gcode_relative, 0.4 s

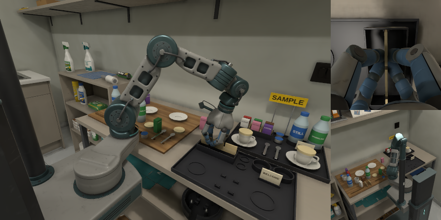R 473 -206 914, 0 20 -98, 71 -69 -14, 7, tips 0 -12 158, 13 0 157, 0 14 156, -12 0 157. Base. Camera -156 -414 1319, 74 55 -39, 60 -80 3

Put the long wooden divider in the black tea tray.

G91 G1 X0.2 Y0.1 Z-14.2 A0.0 B0.0 C0.0 S0.0
M100 (middle) 1.0 0.2 1.0
